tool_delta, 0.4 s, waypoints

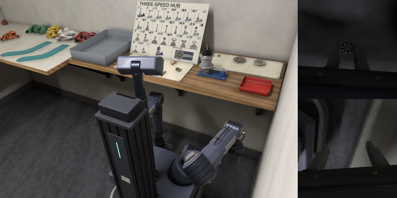R 308 965 753, 1 100 0, 98 -1 -19, 72. L -39 1442 1215, 0 100 0, -48 0 -88, 24. Base. Camera 1501, -5 58 81, 100 9 0

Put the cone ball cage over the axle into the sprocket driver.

R500500499500500500500 L357518494500500479496 B500500500
